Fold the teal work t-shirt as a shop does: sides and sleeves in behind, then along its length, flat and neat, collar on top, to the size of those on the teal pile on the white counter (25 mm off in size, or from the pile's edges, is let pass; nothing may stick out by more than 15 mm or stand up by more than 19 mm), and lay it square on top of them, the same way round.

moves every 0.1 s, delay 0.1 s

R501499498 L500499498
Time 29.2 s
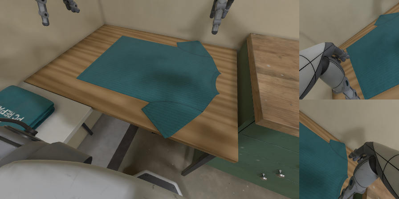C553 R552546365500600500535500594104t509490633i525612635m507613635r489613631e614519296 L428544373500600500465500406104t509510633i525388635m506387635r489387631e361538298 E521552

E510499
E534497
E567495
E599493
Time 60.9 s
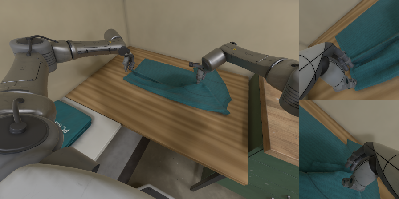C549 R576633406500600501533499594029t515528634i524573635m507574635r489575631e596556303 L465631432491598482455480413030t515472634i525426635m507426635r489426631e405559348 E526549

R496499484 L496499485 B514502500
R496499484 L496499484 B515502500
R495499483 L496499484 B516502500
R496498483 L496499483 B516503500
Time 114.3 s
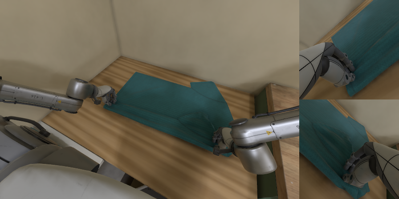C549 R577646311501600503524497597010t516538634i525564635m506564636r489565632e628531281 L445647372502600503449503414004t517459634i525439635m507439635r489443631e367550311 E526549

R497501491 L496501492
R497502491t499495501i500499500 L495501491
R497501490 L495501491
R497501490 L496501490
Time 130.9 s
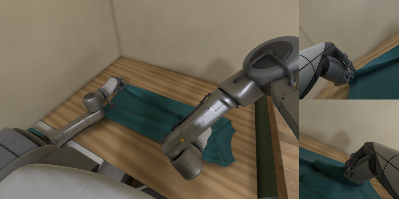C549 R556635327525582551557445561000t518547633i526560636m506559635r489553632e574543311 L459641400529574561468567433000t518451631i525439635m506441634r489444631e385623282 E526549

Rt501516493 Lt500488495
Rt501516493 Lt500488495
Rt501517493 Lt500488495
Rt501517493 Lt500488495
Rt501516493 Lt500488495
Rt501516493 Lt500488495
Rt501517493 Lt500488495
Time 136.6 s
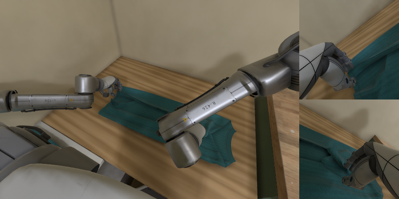C549 R543635316509598518567481572023t515531635i525570636m507570635r489571632e583537308 L452638386509598519458521412024t515469634i525430635m506429635r489429631e366570306 E526549

R498486497 L500485496
R499490498 L500490497
hold
hold
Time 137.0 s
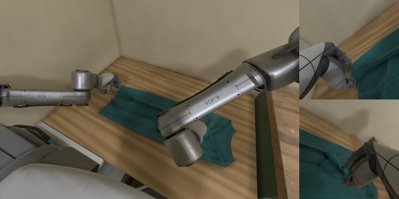C549 R542629315509598518567481572023t515531635i525570636m507570635r489571632e583532308 L452632385509598519458521412024t515469634i525430635m506429635r489429631e365564306 E526549

R501500499t500502500i500499500m500499500r500499500
R504499503499500500500r500497500
R508499507498500501500t501508498i500496499m500498499
R511499511497500502500t500502500i500498500m500498500
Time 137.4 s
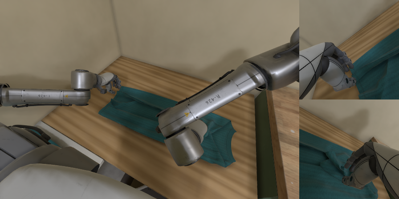C549 R543629316509598517567482572020t516533635i525570636m507570635r489569632e586531307 L452632385509598518458521412024t515469634i525430635m506429635r489429631e365564306 E526549

R513499513496500502500t500504499i500498500m500499500
R514498515495500502500t501509498i499496499m500498500
R515498516495500503500t500499500i500499500m500499500
R516498517496500503500t499496501m500499500
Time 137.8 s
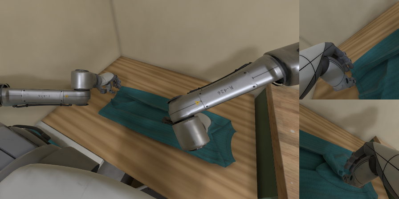C549 R548629321506599511568488573012t517539634i525566635m507568635r489568632e592528304 L452632385509598518458520412024t515469634i525430635m506429635r489429631e365564306 E526549

R516498516496500502500
R514498515496500502500
R513499514496500502500
R511499512497500502500
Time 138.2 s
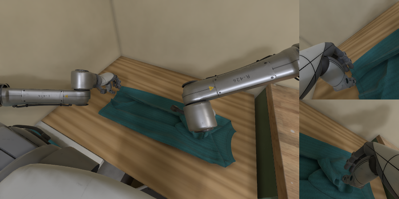C549 R555628329502600503568496573015t516535634i525566635m507567635r489568632e603525298 L452632385509598518458521412024t515469634i525430635m506429635r489429631e365564306 E526549

R510498510498500502500
R506498505
hold
R500500499500500500500
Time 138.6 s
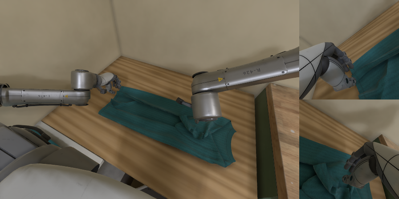C549 R558628333500600500568500573016t516535634i525566635m507567635r489568632e606524296 L452632385509598518458520412024t515469634i525430635m506429635r489429631e365564306 E526549

hold
hold
R497499501499501502500t500498500i500502500m500501500r500501500
R495499504497503504500t499495500i500505500m500505500r500504500
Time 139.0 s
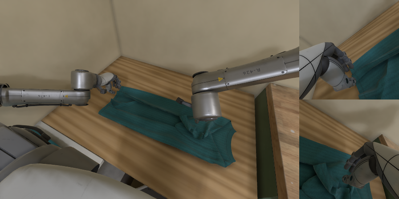C549 R558628333500600500568500573016t516535634i525566635m507567635r489568632e606525297 L452632385509598518458520412024t515469634i525430635m506429635r489429631e365564306 E526549

R494500506496504504500t499492500i500508500m500508500r500508500
R493500507496505505500t498490500i500510500m500510500r500510500
R492500508496506506500t498489499i500511500m500511500r500511500
R493500508496506506500t498489499i500511500m500511500r500511500
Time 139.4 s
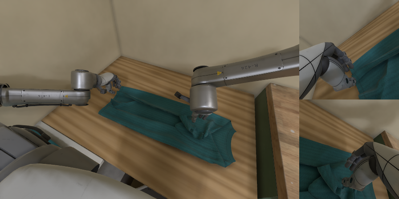C549 R554629336493600494573509568035t514525635i525576635m507576635r489577632e606527297 L452632385509598518458520412024t515469634i525430635m506429635r489429631e365564306 E526549

R494501508496506506500t498490500i500510500m500510500r500510500
R494501508495507507500t499493500
R495502507495507507500
R496503505495507507500
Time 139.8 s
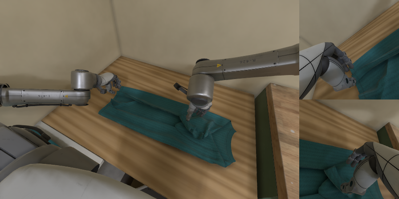C549 R551629340483598488578521559057t513514634i525588635m507588635r489588632e607531298 L452632385509598519458521412024t515469634i525430635m506429635r489429631e365564306 E526549

R497504504495507507500
R498504503495507507500
R500504501495506507500
R501505501496505506500
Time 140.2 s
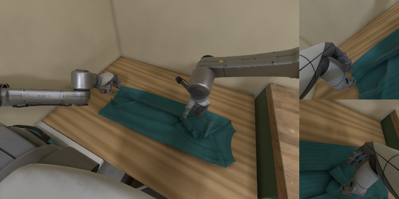C549 R549631342472594482580533549058t513513634i525588635m507588635r489589632e609536297 L452632385509598519458521412024t515469634i525430635m506429635r489429631e365564306 E526549

R500510500498503504500
R500515499
R500519499
R499519498
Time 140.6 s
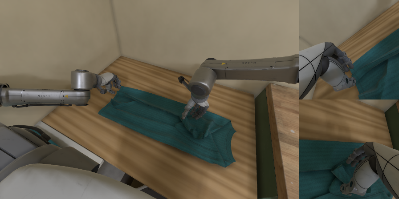C549 R548635342466592481580539545058t513513634i525588635m507588635r489589632e609540297 L452632385509598519458520412024t515469634i525430635m506429635r489429631e365564306 E526549

R496511496
R492503494
R489499493
R489497493500501500500
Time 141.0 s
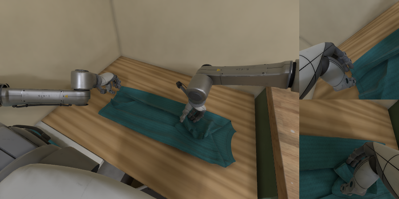C549 R546641341467592481580539545058t513513634i525588635m507588635r489589632e607544299 L452632385509598519458520412024t515469634i525430635m506429635r489429631e365564306 E526549

R490495494
R491493494
R492491494
R491491494
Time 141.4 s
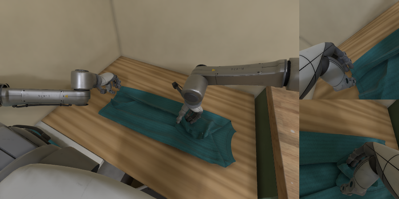C549 R542639339466592481581539544058t513513634i525588635m507588635r489589632e605542300 L452632385509598518458520412024t515469634i525430635m506429635r489429631e365564306 E526549

R491491494
R491493495
R495496496
hold
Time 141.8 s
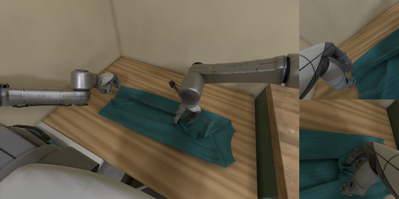C549 R538636337466592481581539544058t513513634i525588635m507588635r489589632e603541301 L452632385509598519458520412024t515469634i525430635m506429635r489429631e365564306 E526549

hold
R501499499
R500499498
R498500495
R496502491
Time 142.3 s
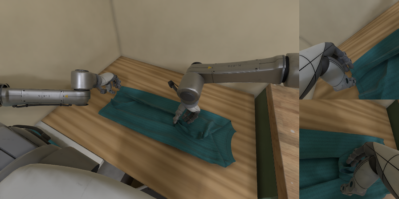C549 R538636336466592481581539544058t513513634i525588635m507588635r489589632e603541301 L452632385509598518458520412024t515469634i525430635m506429635r489429631e365564306 E526549

R495503489
R495502488
R494502488
R494503489
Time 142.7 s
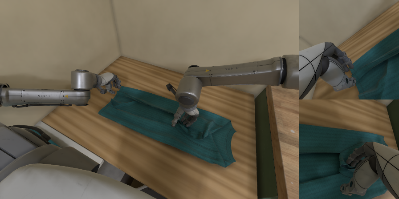C549 R535637332466592481581539544058t513513634i525588635m507588635r489589632e602541301 L452632385509598518458520412024t515469634i525430635m506429635r489429631e365564306 E526549

R494503489
R495503489
R495502489
R494502488
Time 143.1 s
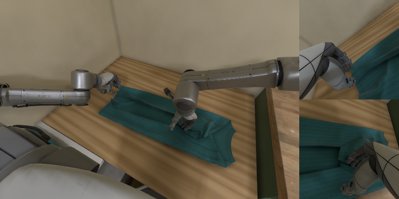C549 R533638328466592481581539544058t513513634i525588635m507588635r489589632e601542302 L452632385509598518458520412024t515469634i525430635m506429635r489429631e365564306 E526549

R494501488
R494501488
R494499489
R495497489
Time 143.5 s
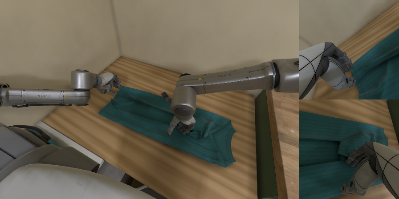C549 R530639324466592481581539544058t513513634i525588635m507588635r489589632e600543303 L452632385509598518458520412024t515469634i525430635m506429635r489429631e365564306 E526549

R497493490
R498490492
R499488495
R500489497
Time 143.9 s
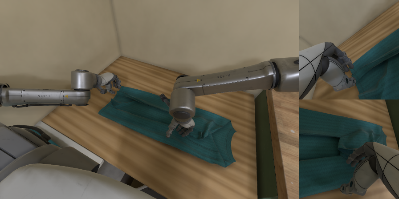C549 R529636320466592481581539544058t513513634i525588635m507588635r489589632e599540303 L452632385509598518458520412024t515469634i525430635m506429635r489429631e365564306 E526549

R501489498
R502488498
R503487498
R504487498
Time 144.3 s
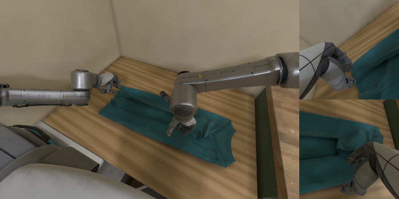C549 R529632319466592481581539544058t513513634i525588635m507588635r489589632e600538302 L452632385509598518458520412024t515469634i525430635m506429635r489429631e365564306 E526549

R504487497
R504488496
R503492497
hold
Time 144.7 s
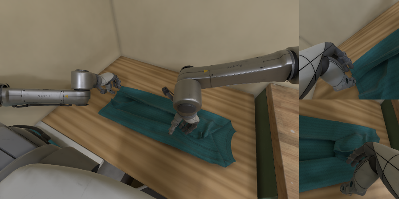C549 R531626319466592481581539544058t513513634i525588635m507588635r489589632e603534300 L452632385509598519458521412024t515469634i525430635m506429635r489429631e365564306 E526549

hold
hold
R508499501500497500500
R517499503500495500500
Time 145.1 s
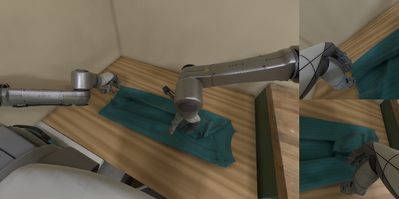C549 R532626319467592480580539546058t513513634i525588635m507588635r489589632e604534300 L452632385509598518458520412024t515469634i525430635m506429635r489429631e365564306 E526549

R522500504500494500500
R524501504500493500500e519496488
R524501505500491500500e517496488
R524501506501491500500
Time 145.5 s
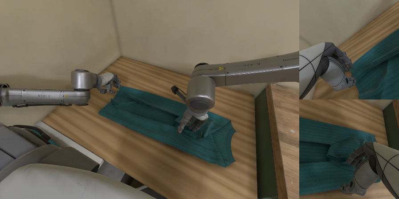C549 R541626321469592476575539554058t513513634i525588635m507588635r489589632e611532295 L452632385509598518458520412024t515469634i525430635m506429635r489429631e365564306 E526549

R523502505501491500500
R523503504500490500500
R521504504500489500500
R518504504500490500500
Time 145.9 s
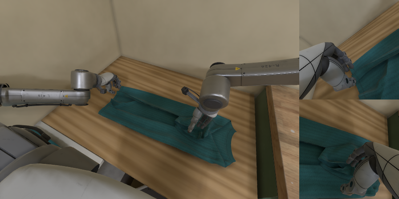C549 R551628324473592472565539565058t513513634i525588635m507588635r489589632e619532289 L452632385509598519458521412024t515469634i525430635m506429635r489429631e365564306 E526549

R513505503500490500500
R510506502500490500500
R506507500501490500500
R504508500501492500500
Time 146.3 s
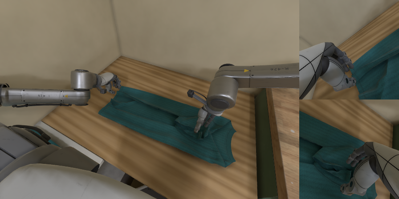C549 R556630325477592469556539573058t513513634i525588635m507588635r489589632e622533287 L452632385509598518458520412024t515469634i525430635m506429635r489429631e365564306 E526549

R502512499500495500500
R501516499
R500519499
R499518498
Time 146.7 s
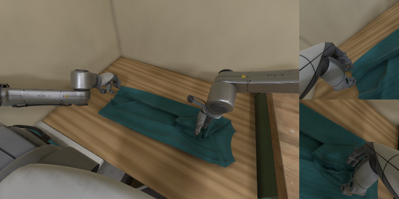C549 R556638325479592467551539576058t513513634i525588635m507588635r489589632e622538288 L452632385509598518458520412024t515469634i525430635m506429635r489429631e365564306 E526549

R497511494
R496503490
R495499488
R495498488
